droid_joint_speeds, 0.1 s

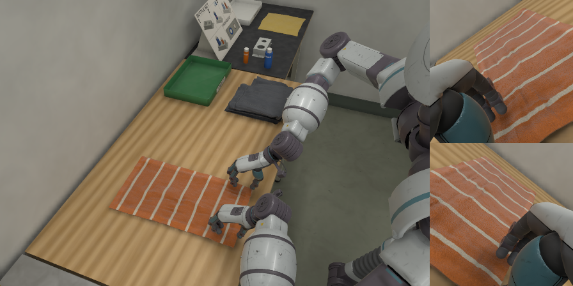R joints 76 66 -100 133 7 -66 91, 505 -218 45, 8 0 -100, 100 2 8, 47, tips 22 24 153, 29 91 155, 6 91 155. L joints 63 38 -85 127 7 -84 80, 514 -3 47, 8 -2 -100, -99 13 -8, 50, tips 21 -22 153, 31 -93 155, 6 -91 154. Torso joints 514. Base. Camera 398 674 1136, 17 -69 -70, -97 -24 0

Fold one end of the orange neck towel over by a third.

[-0.02, 0.01, 0.00, 0.03, -0.02, -0.02, 0.01, 0.53, 0.000, 0.000, 0.000, 0.000, 0.000, 0.000, 0.000, 0.000, 0.000, -0.02, 0.01, -0.01, 0.03, -0.02, -0.02, 0.01, 0.52, 0.000, 0.000, 0.000, 0.003, 0.012, 0.007, 0.000, 0.000, 0.000, 0.000, 0.000, 0.000, 0.00]
